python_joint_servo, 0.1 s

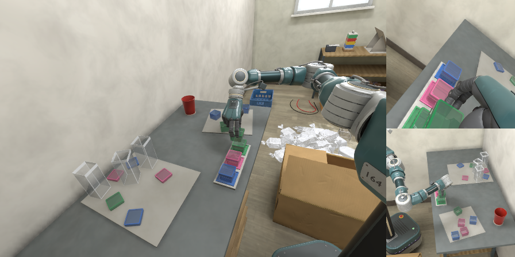R joints 104 120 -99 114 118 -80 -62, 264 -427 115, -5 3 -100, 57 82 -1, 49, tips 14 13 124, 24 77 125, 6 77 124, -10 43 56, -22 42 51. Torso joints 607. Base. Camera 482 177 577, -4 -83 -56, -98 14 -13
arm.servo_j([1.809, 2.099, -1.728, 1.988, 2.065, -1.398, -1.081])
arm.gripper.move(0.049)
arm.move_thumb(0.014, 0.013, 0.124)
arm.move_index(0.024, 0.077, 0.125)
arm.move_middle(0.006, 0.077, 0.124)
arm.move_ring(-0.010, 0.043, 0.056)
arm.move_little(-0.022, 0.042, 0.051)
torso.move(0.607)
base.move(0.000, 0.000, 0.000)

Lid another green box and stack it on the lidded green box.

arm.servo_j([1.805, 2.096, -1.743, 2.008, 2.055, -1.357, -1.053])
arm.gripper.move(0.034)
arm.move_thumb(0.019, 0.060, 0.109)
arm.move_index(0.022, 0.053, 0.119)
arm.move_middle(0.005, 0.055, 0.117)
arm.move_ring(-0.011, 0.042, 0.056)
arm.move_little(-0.021, 0.041, 0.051)
